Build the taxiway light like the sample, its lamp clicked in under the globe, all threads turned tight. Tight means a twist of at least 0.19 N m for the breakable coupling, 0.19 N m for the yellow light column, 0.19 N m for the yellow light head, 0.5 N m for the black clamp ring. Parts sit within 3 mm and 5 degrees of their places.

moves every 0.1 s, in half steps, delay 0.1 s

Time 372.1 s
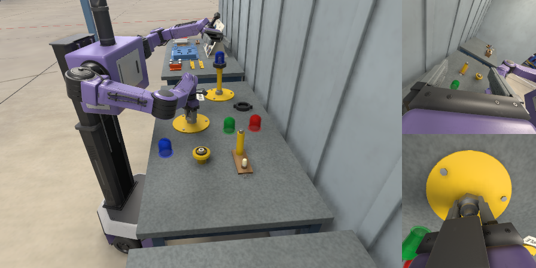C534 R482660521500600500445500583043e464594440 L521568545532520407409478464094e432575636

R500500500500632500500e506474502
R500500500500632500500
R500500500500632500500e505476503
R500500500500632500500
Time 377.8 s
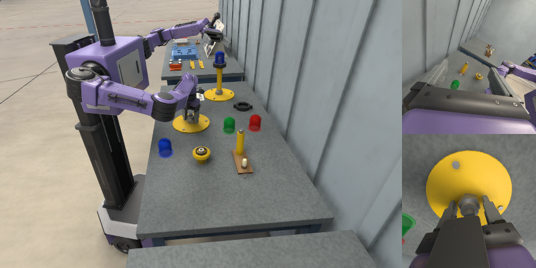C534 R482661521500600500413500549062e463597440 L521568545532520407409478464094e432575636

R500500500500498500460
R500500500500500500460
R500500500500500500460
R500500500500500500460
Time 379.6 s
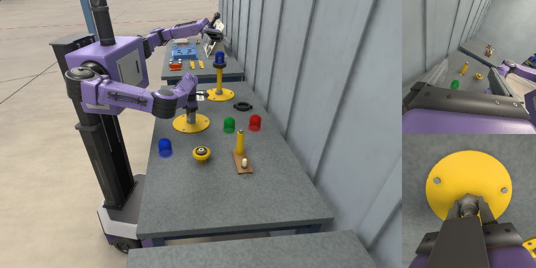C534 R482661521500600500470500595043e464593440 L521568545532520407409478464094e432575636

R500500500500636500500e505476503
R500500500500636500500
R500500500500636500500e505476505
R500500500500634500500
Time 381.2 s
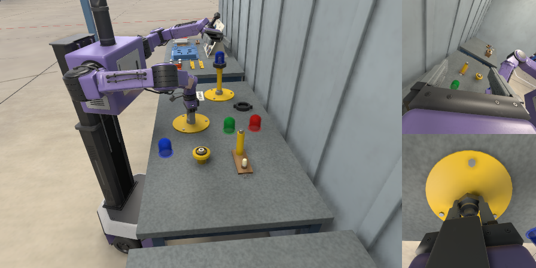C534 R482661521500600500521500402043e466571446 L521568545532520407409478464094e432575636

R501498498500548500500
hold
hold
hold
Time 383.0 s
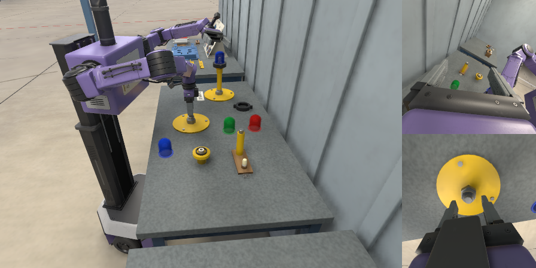C534 R482643520502600500502500400050e465560444 L521568545532520407409478464094e432575636

R548408418501498482500e475444415
R556422403501500482500e470456408
R563436392501500482500e466470400
R564446389501500482500e463480404
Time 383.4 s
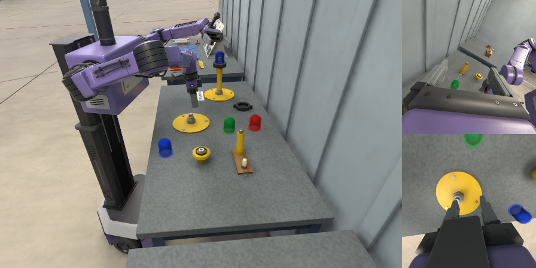C534 R490628506513599501505501400050e461550431 L521568545532520407409478464094e432575636

R567454385501500482500e461490405
R567460385499500481500e458498408
R570468384499502481500e458508415
R572472382499502479500e457516419
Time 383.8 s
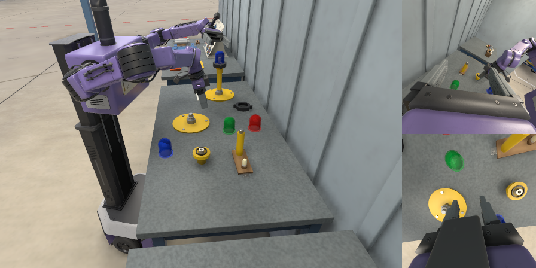C534 R502620486524597502505500400050e454548413 L521568545532520407409478464094e432575636

R574480383501500480500
R576488383501500480500
R577500386501500482500
R580514393501500482500e471540451
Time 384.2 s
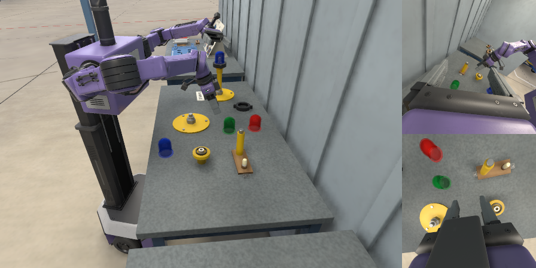C534 R515616466535594503505501400050e446551400 L521568545532520407409478464094e432575636

R576532414500500484500e486544467
R565546441500500485500e500546484
R545544468
R526532488500502494500
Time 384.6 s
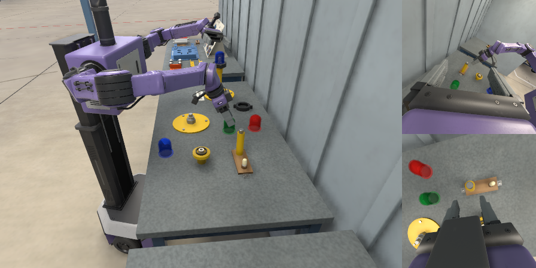C534 R527622451544590503505500400050e443558393 L521568544532520407409478464094e432575636

hold
hold
hold
hold
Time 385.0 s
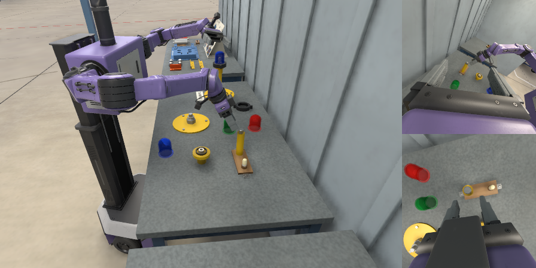C534 R529625451545589502505500400050e443561393 L521568545532520407409478464094e432575636

hold
R506512502
R514526502
R526552503
R536572503
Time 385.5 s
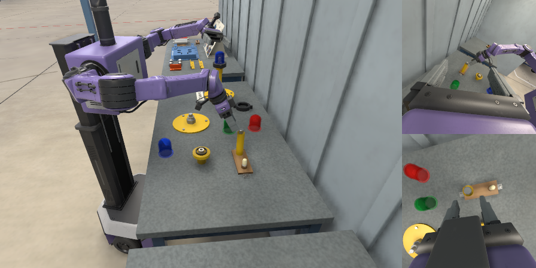C534 R530626451545589502505500400050e444561394 L520568545532520407409478464094e432575636

R542586505e532548527
R542582505
R532562502
R518538501
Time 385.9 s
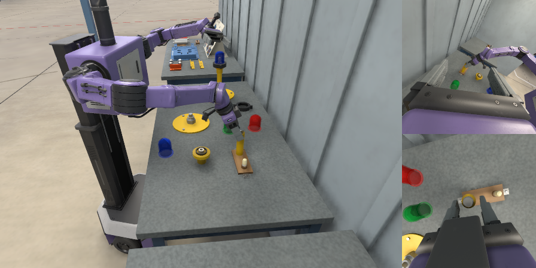C534 R537640451545589502505500400050e450568399 L521568545532520407409478464094e432575636

R508516500
hold
hold
R500500500
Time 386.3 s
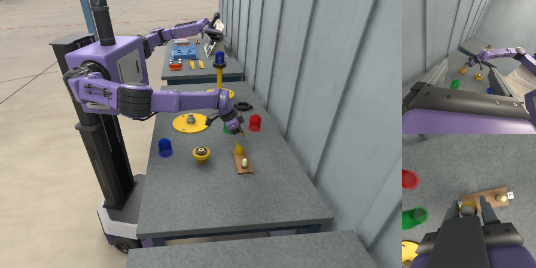C534 R539645452545589502505500400050e452571401 L521568545532520407409478464094e432575636

hold
R500500500500500500460
R500500500500500500460
R500500500500500500460
R500500500500500500490
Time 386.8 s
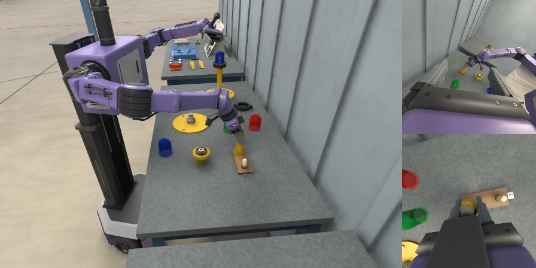C534 R540645452545589502505500400035e452571401 L521568545532520407409478464094e432575636

R500500500500500500490
R500500500500500500490
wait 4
R500494500
R500484500
R500468500
R498452501500498500500
R488428513500492500500e490472491
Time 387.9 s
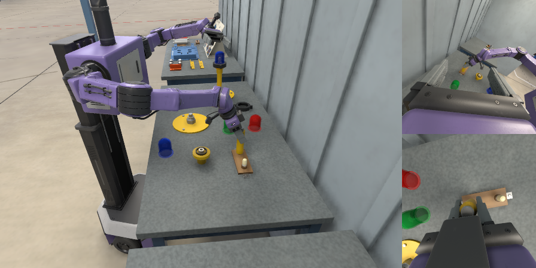C534 R540642452545589502505500400035e451570400 L521568545532520407409478464094e432575636

R474412530499486502500e486462490
R454410556499480502500e489460495
R436422578499476504500e492460500
R423440596499474504500e498466508
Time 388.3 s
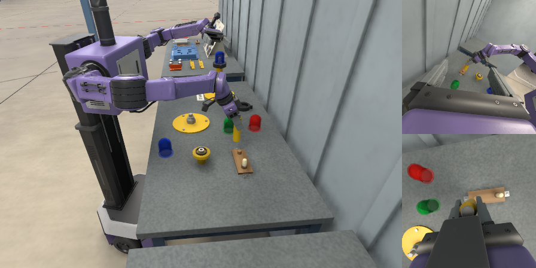C534 R535627458544589506513500401035e449564399 L521568545532520407409478464094e432575636

R417450602499474504500e501466513
R415462606499474502500e507472520
R414468608499472502500
R412474609501472502500
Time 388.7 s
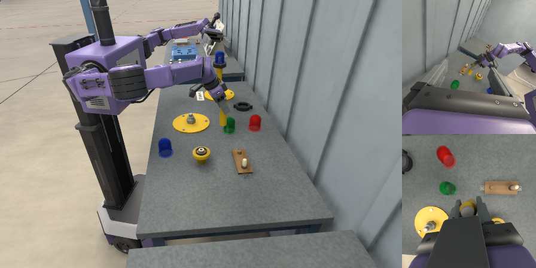C534 R521619475542590512528500404035e449558401 L521568545532520407409478464094e432575636

R411478611502472501500
R412484609502474501500e520480542
R412490609500474500500e523484547
R412498609500474500500e527490555
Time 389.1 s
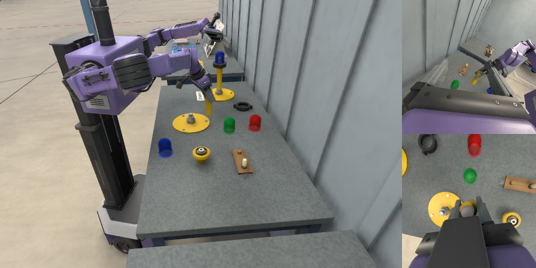C534 R506615495539590519544500410035e452553407 L521568545532520407409478464094e432575636

R412506609502472499500e526490558
R414518608502472499500e528496565
R418532601502474499500e529506570
R437550576502478499500e527522555
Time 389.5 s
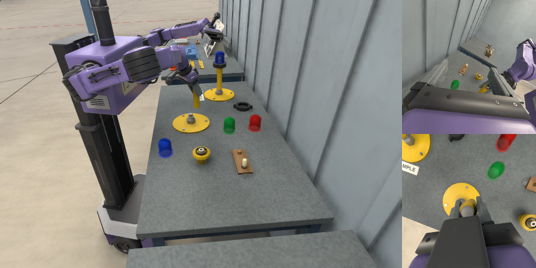C534 R491617514536590525558500418035e456551417 L521568545532520407409478464094e432575636

R458560551502482499500e523532539
R479554524
R492538508
hold
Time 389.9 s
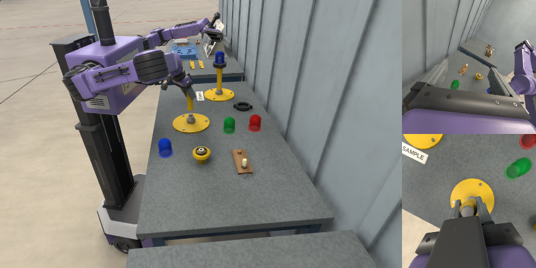C534 R484626523534589530565500424035e461555425 L521568545532520407409478464094e432575636

hold
hold
R501500498
hold
hold
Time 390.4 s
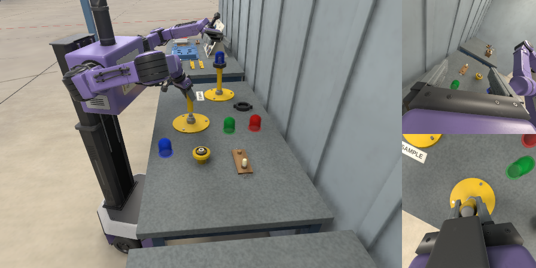C534 R484628523534589530565500424035e461556426 L521568545532520407409478464094e432575636

hold
R500502500
R500506500
R500510500
R500512500
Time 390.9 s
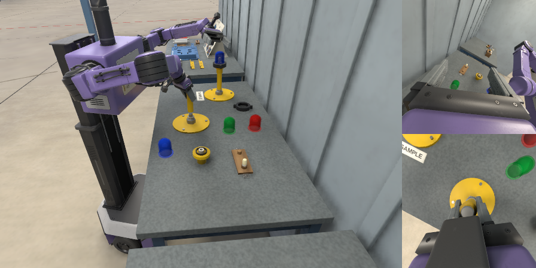C534 R484628523534589530565500424035e461556425 L521568545532520407409478464094e432575636

R498514499
R498514499
R500514500
R500512500
